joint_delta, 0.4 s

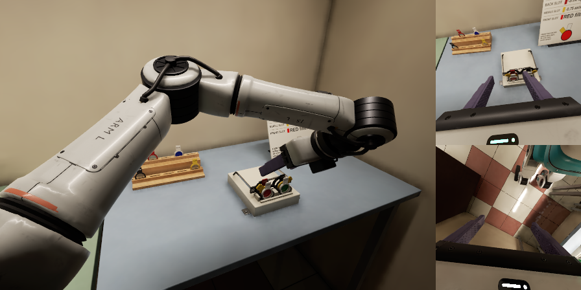R joints -13 134 44 104 138 -99 41, 346 -273 318, 0 0 -100, 0 100 0, 128. L joints 114 24 -113 85 -105 105 120, 575 293 189, 26 66 -71, 93 -37 0, 80. Torso joints 357. Base. Head 46 26. Camera 134 66 478, 63 65 -43, 72 -70 0

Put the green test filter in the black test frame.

done
